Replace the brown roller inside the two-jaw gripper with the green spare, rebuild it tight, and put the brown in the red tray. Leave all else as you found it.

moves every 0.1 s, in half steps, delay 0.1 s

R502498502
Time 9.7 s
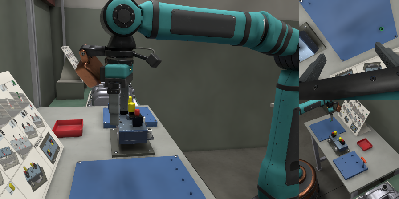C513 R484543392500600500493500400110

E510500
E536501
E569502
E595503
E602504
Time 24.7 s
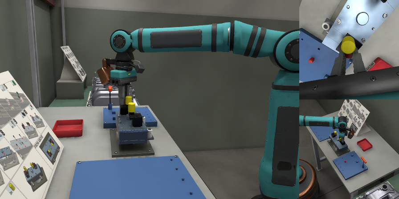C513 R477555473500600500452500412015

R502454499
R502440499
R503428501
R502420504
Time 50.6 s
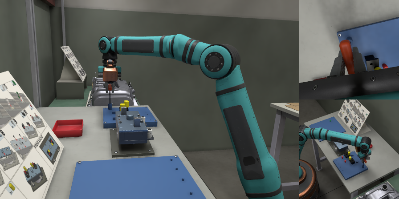C513 R452557544500600500598500520017

R505428487500518500500
R510442471500540500500
R515458448500572500500
R521466432500598500500
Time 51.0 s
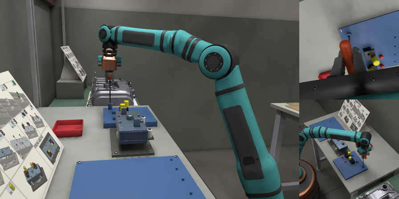C513 R452545541500600500600500505017

R523474420500616500500
R524480417500624500500
R523482414501626502500
R526482416501626502500
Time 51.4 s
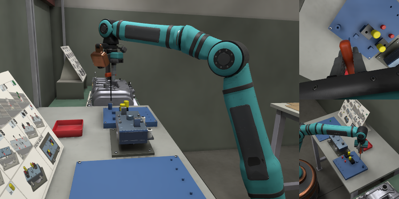C513 R457541526500600500573500432017

R526480416499624501500
R526480417499622502500
R523482418500620500500
R524482417500620500500
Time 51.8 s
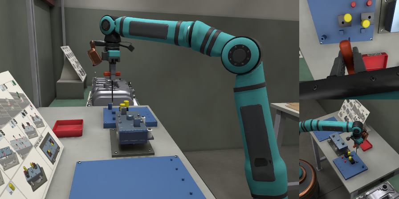C513 R461538511500600500507500400017

R524482417500620500500
R523482419500620500500
R523482420500620500500
R523482418500620500500
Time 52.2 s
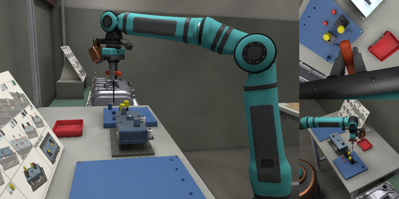C513 R464536497500600500438500421017

R524482417498620501500
R524482418499620502500
R524482419500620500500
R525484420500620500500
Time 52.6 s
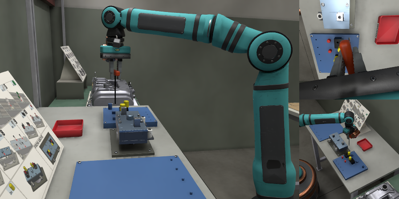C513 R468533483499600500401500484017

R524486419500620500500
R522486420498620500500
R520490428498608500500
R518494439498592501500
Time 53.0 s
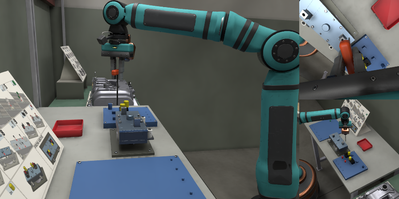C513 R472531469500600500415499553017

R514498458500562500500
R508498478499532498500
R503498494499510499500
hold
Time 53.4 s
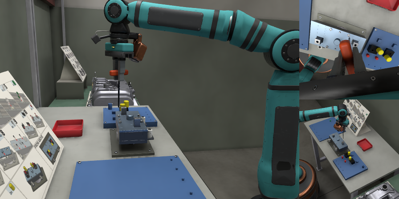C513 R474531464500600500433500574017

R503498500
hold
hold
R503512500
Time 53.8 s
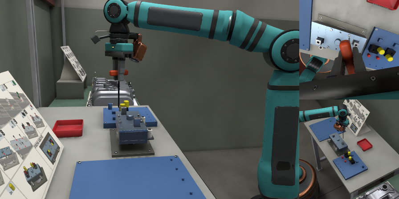C513 R474531464500600500433500574017

R503526500
R504536498
R503534497
R503528497
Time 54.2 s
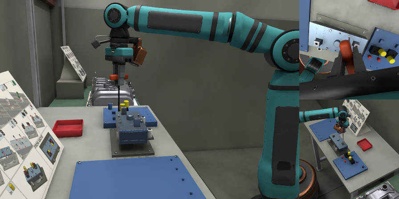C513 R474537464500600500433500574017

R501518499
R503510500
hold
hold
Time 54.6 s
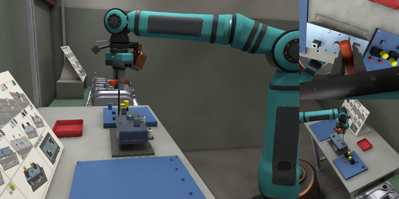C513 R474540464500600500433500574017

hold
R501498499500454500500
R501498499500408500500
R501498499500374500500
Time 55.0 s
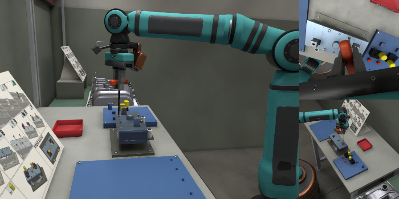C513 R474540464500600500418500557017

R502498499500368500500
R504498498500368500500
R504498499500368502500
R504498500500368502500
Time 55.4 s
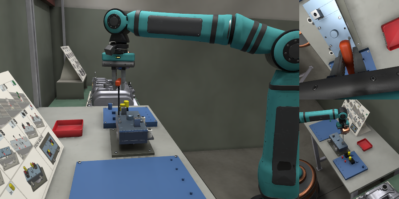C513 R474540464500600500402500479017

R502498500500368500500
R502498501500368500500
R503498500500366500500
R503498500500366500500
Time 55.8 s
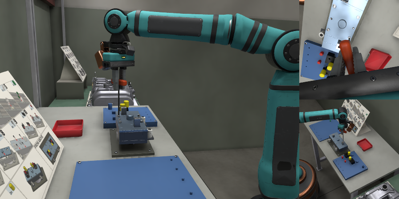C513 R474540464500600500448500415017

R502498499500366500500
R502498499499368498500
R502498500500368500500
R502498500498368500500
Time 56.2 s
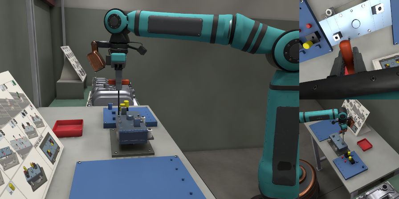C513 R474540464500600501527501404017

R502498501498368499500
R500498500499368497500
R501498498500368500500
R502498499500366500500
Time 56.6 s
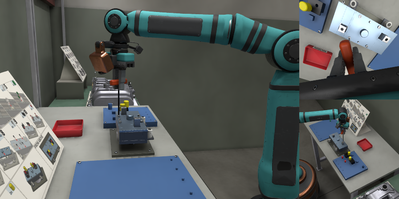C513 R474539464500600500593500462017

R502498499500366500500
R501498498499368498500
R502498498500368498500
R502498498500368500500
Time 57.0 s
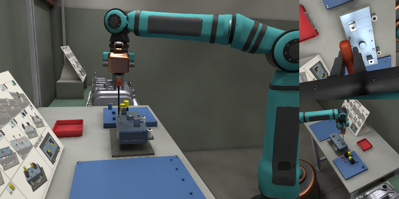C513 R473539464500600500591500542017

R503498499500368500500
R503496499500370500500
R501492499501404499500
R502488499
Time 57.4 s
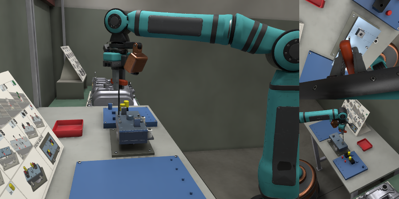C513 R473539464500600500545500589017

R502486499500522500500
R504488498500580500500
R504494498500618500500
R502498499500630500500
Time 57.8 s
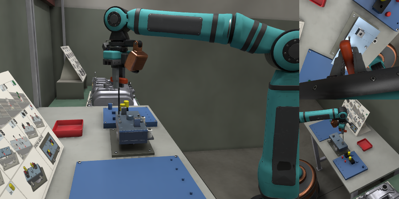C513 R474538464500600500572500570017

R503498500500632500500
R502498501499634502500
R504498501499634502500
R502498500500634502500
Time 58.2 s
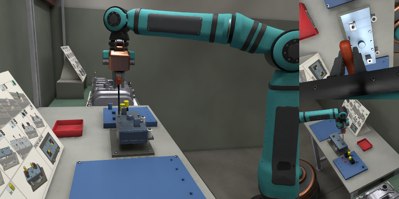C513 R474538464500600500599500485017

R504498500500634500500
R503498497500634500500
R504498498500634500500
R503496498500634500500
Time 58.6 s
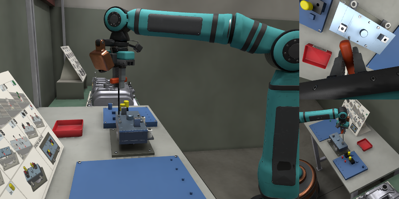C513 R474538464500600500564500423017

R503496500500634500500
R503498499502634501500
R502498499502634501500
R502498498502634500500
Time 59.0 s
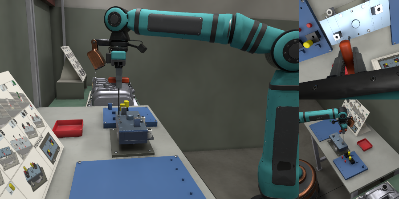C513 R474538464500600500487500401017

R502496498500634500500
R502498499500634500500
R502498499500634500500
R501498499500634500500
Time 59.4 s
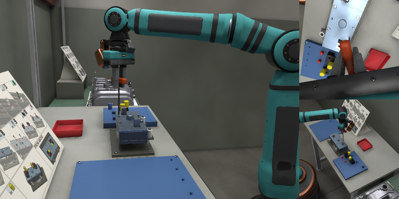C513 R474538464500600500419500442017

R501496498500634500500
R501496498500634500500
R502498498500634500500
R502498498500634500500
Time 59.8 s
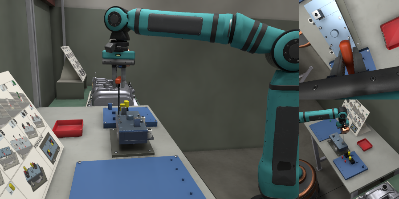C513 R474538464500600500402500520017

R502498500500634500500
R502498499500632500500
R502500499500598500500
R501502499500554500500
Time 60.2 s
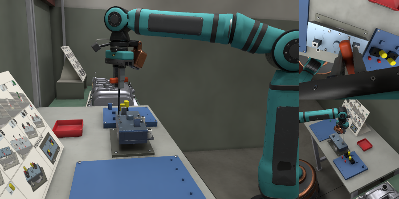C513 R474538464500600500445500583017

R501504498
R502506501
hold
hold
